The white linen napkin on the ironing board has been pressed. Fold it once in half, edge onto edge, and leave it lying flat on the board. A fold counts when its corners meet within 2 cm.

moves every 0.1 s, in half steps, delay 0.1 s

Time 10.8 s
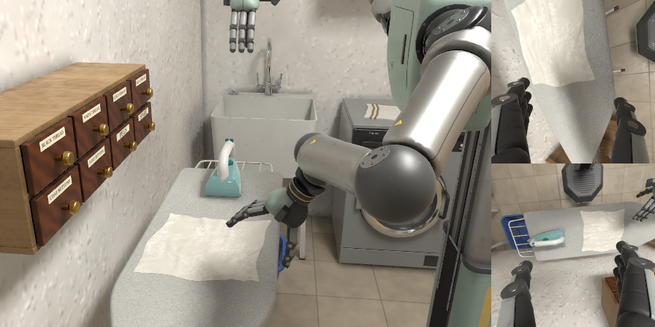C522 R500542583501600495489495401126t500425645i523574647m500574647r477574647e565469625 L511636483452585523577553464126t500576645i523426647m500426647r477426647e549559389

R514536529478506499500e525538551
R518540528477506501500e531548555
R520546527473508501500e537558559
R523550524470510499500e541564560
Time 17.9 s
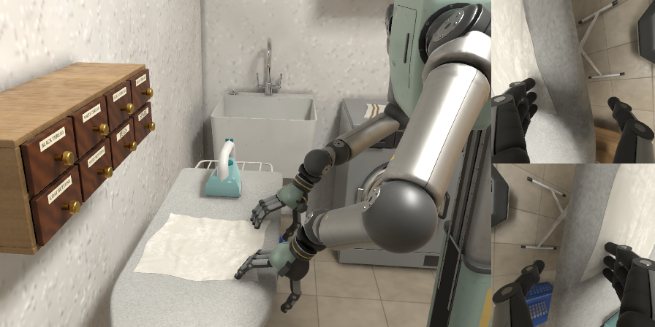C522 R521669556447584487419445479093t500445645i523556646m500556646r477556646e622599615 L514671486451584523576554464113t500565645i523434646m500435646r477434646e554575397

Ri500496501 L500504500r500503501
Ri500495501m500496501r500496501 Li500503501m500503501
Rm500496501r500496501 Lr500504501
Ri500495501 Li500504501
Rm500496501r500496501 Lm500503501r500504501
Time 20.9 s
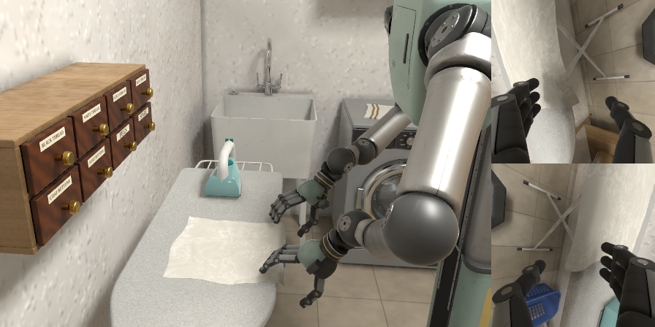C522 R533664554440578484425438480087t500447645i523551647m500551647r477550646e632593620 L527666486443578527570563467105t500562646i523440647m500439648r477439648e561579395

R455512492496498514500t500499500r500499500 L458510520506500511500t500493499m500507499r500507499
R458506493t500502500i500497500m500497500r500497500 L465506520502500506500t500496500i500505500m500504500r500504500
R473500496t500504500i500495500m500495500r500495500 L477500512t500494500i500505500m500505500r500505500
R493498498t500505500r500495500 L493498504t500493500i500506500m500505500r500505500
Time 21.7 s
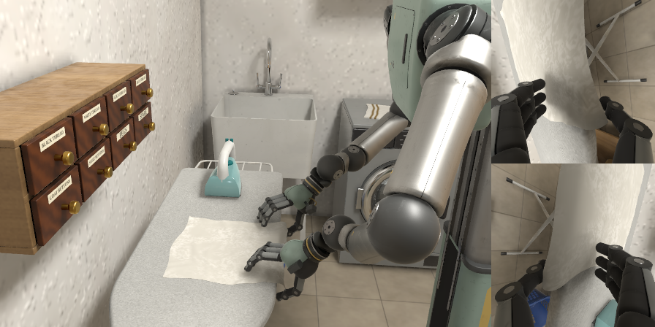C522 R522665552433572482431430481073t500453645i523543647m500543647r477543646e628597617 L516668491437572530564570469084t500551645i523449646m500449647r477449647e557581400

R511494501t500506500i500495500m500495500r500495500 L506494498t500494500i500506500m500505500r500505500
R511494501i500495500m500495500r500496500 L510496499t500495500i500505500m500505500r500505500
R511496501t500505500i500495500m500495500r500495500 L512494498t500494500i500505500m500505500r500505500
R511496501t500505500i500496500m500495500r500496500 L512494498t500494500i500505500m500505500r500505500
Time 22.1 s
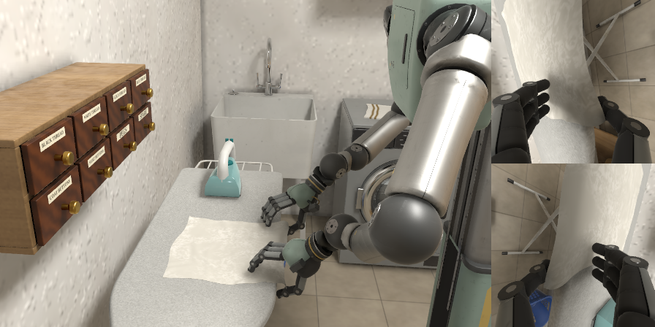C522 R524664552433572482431430481061t500458645i523537647m500537647r477537646e629596617 L517667491437572530564570469071t500545645i523457646m500455646r477455646e558581399

R511496501t500505500i500495500m500495500r500495500 L512496498t500494499i500505500m500505500r500505500
R508496499t500505500i500496500m500496500r500496500 L511496496i500505500m500505500r500505500
R506494500t500505500i500495500m500495500r500495500 L511494496t500495500i500505500m500505500r500505500
R507494502t500505500i500496500r500496500 L512494498t500495500i500505500m500505500r500505500
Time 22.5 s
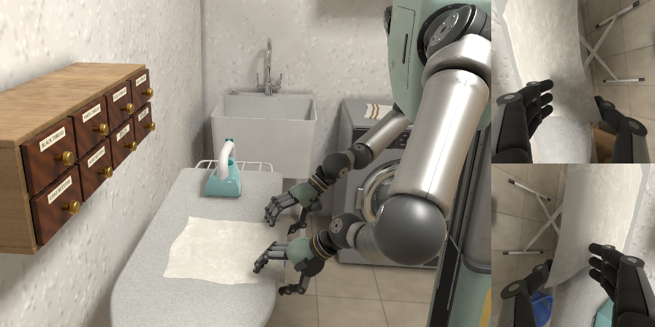C522 R526664552433572482431430481051t500463645i523532647m500532647r477532647e631595618 L520666490437572530564570469060t500539645i523462646m500461646r477461646e559581399

R507496502t500505500i500495500m500495500r500495500 L510494499i500505500m500505500r500505500
R506496500t500505500i500496500m500496500r500496500 L509494497t500495500i500505500m500505500r500505500
R506496500t500505500i500495500m500495500r500495500 L508494497t500495500i500505500m500505500r500505500
R506496500t500505500m500496500r500496500 L506494498t500495500i500505500m500505500r500505500
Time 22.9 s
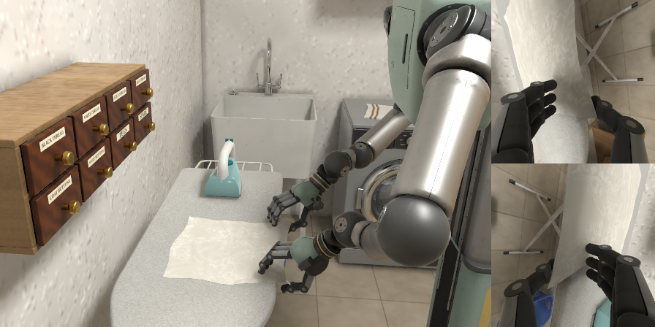C522 R527663553433572482431430481043t500468645i523528647m500528647r477528647e631594618 L521665490437572530564570469052t500535645i523467646m500465647r477465647e560581398

R504496501t500505500i500496500m500495500r500495500 L506496498t500495500i500505500m500505500r500505500
R505498503t500505500i500496500 L506496498t500495500i500505500m500505500r500505500
R505498503t500505500i500495500m500496500r500496500 L506496500t500495500i500505500m500505500r500505500e494498500
R504496501t500505500m500496500r500496500 L506496500t500495500i500505500m500505500r500505500
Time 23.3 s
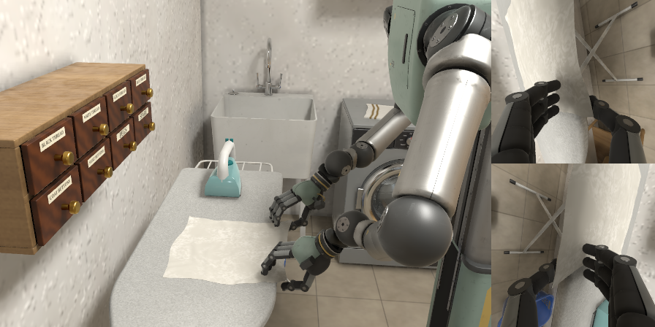C522 R528662553433572482431430481032t500473645i523523647m500523647r477523646e632594619 L522664489437572530564570469041t500530645i523472646m500471647r477471647e560581397

R504496501t500505500i500495500m500495500r500495500 L506496498t500495500i500505500m500505500r500505500
R506496500t500505500 L505496496t500495500i500505500m500505500r500505500
R506496500t500505500i500495500m500495500r500495500 L506496498t500495500i500505500m500505500r500505500
R506496500t500501500i500499500m500499500r500499500 L506496498t500495500i500505500m500505500r500505500
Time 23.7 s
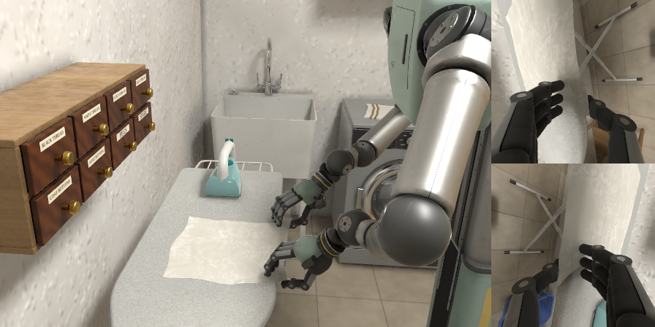C522 R528662553433572482431430481021t500479645i523518647m500518647r477518646e633594619 L523663489437572530564570469029t500524645i523478646m500477647r477477647e560581397

Rt500504498i500497499m500497499r500498499 L506498498t500495500i500505500m500505500r500505500
R504498501t500502500i500498500m500498500r500498500 L506498498t500495500i500505500m500505500r500505500
R507496502t500505500i500495500m500495500r500496500 L506496498t500495500i500505500m500505500r500505500
L506496498t500495500i500505500m500505500r500505500
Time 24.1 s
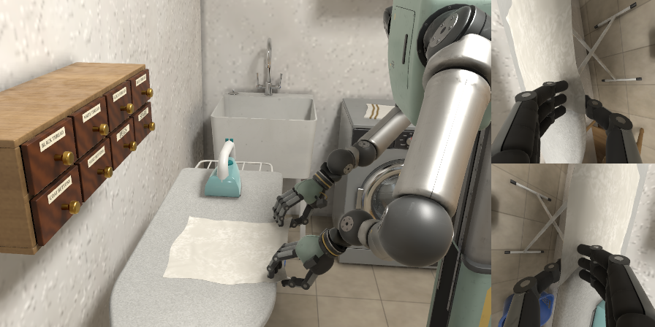C522 R529661553433572482431430481015t500482644i523515646m500515646r477515646e633593620 L524663488437572530564570469018t500518645i523484646m500483647r477483647e560581397

R505498503t500504500i500495500m500495500r500496500 L506496498t500495500i500505500m500505500r500505500
R504498501t500505500i500495500m500495500r500495500 L506496498t500495500i500505500m500505500r500505500
R504496501i500495500m500495500 L506496498t500495500i500505500m500505500r500505500
Rt500504500i500495500m500495500r500495500 Lt500495500i500505500m500505500r500505500
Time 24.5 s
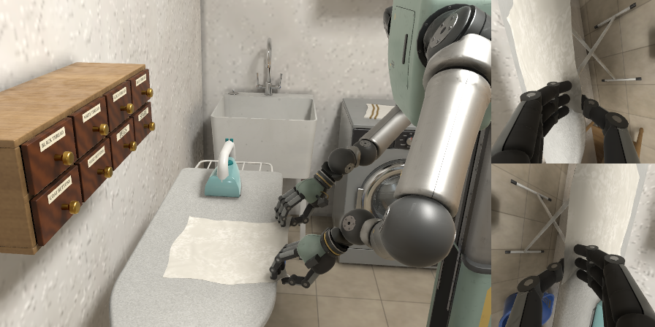C522 R530661553433572482431430481005t500486645i523510647m500510647r477511646e634593620 L525662488437572530564570469007t500513645i523489647m500488647r477488647e561580396

Rt500504500i500495500m500495500r500495500 Lt500495500i500505500m500505500r500505500
Rt500504500i500495500m500495500r500495500 Lt500495500i500505500m500505500r500505500
R502494499t500505500i500494500m500494500r500495500 L502494499t500495500i500505500m500505500r500505500
R502486499r500495500 L503486501t500495500i500505500m500506500r500505500
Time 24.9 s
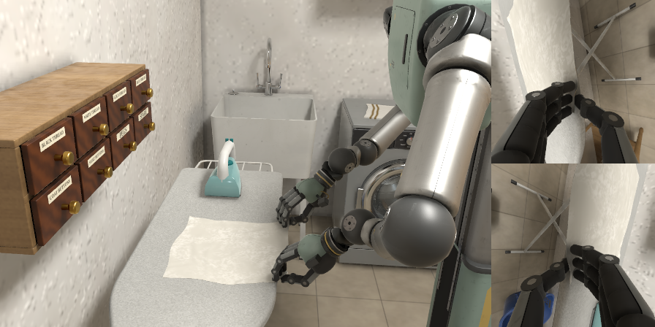C522 R530661554433572482431430481000t500489645i523505647m500506647r477506647e634592620 L525662488437572530564570469000t500509645i523494647m500492647r477493647e561580396

R502470499t500507499r500495500 L501470502t500493499i500504500m500508499r500506500
R502454499t500506497i500498499m500494497r500498499 L500454500t500495498i500502499m500505498r500502499
R500462500t500510495i500496498m500491496r500497498 L502462499t500490495i500504498m500508496r500504498
Rt500514493i500494497m500489495r500496497 Lt500486493i500505497m500511495r500505497
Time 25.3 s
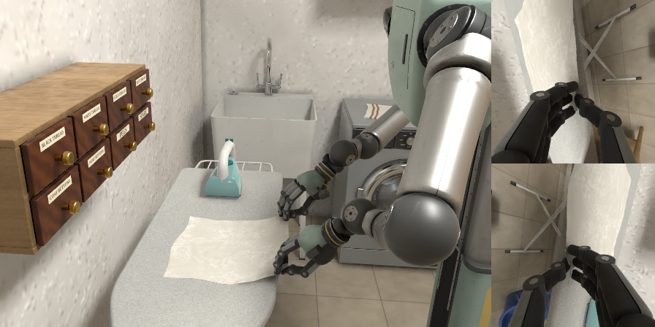C522 R530654553433572482431430481000t500489646i523500647m500506649r477501646e634591622 L525655488437572530564570469000t500509647i523499646m500492649r477499646e561579395

Rt500514494r500496499 Li500505498
Lr500503499
Rt500512495r500499500
Ri500499500m500487495 L502498499
hold
R503500501
hold
